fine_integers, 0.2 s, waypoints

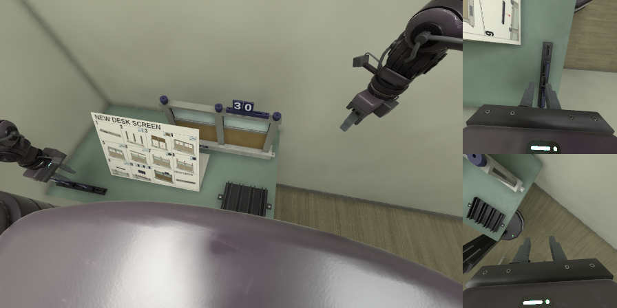R 508 -270 358, 0 -1 -100, 65 -76 0, 38. L 250 698 117, -1 0 -100, -100 1 1, 22. Base. Camera 119 14 771, 47 9 -88, 19 -98 0
50771,-27003,35754,29402,10924,-78,3799,25019,69760,11675,22099,-22232,-61,2182,0,0,0

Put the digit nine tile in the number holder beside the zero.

50754,-27425,35665,29431,10935,-59,3799,25004,69418,11928,22119,-22248,-94,2182,0,1743,-5
